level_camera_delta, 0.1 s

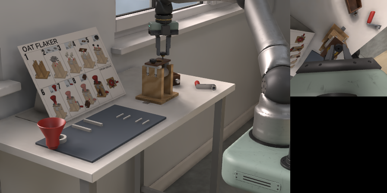R 75 467 1871, 0 100 -1, 98 0 21, 27. Camera 647, 0 33 94, 100 -1 0

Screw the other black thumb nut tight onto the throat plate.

R500504500500500500495
